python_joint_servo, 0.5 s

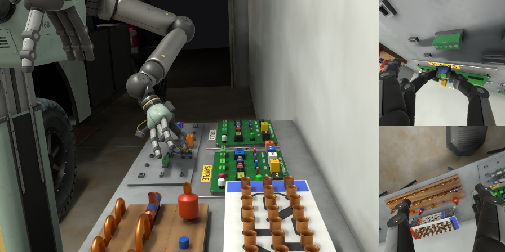R joints 160 58 -143 124 -84 32 51, 404 -359 374, 0 0 -100, 0 100 0, 126, tips 0 -75 145, 23 74 147, 0 74 147, -23 74 147. L joints 65 41 -115 124 1 -64 22, 464 44 66, 65 -28 -71, 15 96 -24, 22, tips 0 22 144, 23 -85 142, 0 -18 146, -23 -79 145. Torso joints 760. Base. Camera 928 -999 448, -37 89 -27, 93 37 -6
right.servo_j([2.798, 1.019, -2.490, 2.159, -1.463, 0.559, 0.891])
right.gripper.move(0.126)
right.move_thumb(0.000, -0.075, 0.145)
right.move_index(0.023, 0.074, 0.147)
right.move_middle(0.000, 0.074, 0.147)
right.move_ring(-0.023, 0.074, 0.147)
left.servo_j([1.129, 0.709, -2.010, 2.167, 0.022, -1.114, 0.376])
left.gripper.move(0.022)
left.move_thumb(0.000, 0.022, 0.144)
left.move_index(0.023, -0.085, 0.142)
left.move_middle(0.000, -0.018, 0.146)
left.move_ring(-0.023, -0.079, 0.145)
torso.move(0.760)
base.move(0.000, 0.000, 0.000)

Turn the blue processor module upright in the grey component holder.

right.servo_j([2.798, 1.018, -2.490, 2.158, -1.463, 0.561, 0.890])
left.servo_j([0.915, 0.720, -2.030, 2.146, 0.774, -1.010, 0.664])
left.gripper.move(0.007)
left.move_thumb(0.000, 0.015, 0.142)
left.move_index(0.023, -0.080, 0.144)
left.move_middle(0.000, -0.007, 0.142)
left.move_ring(-0.023, -0.080, 0.144)
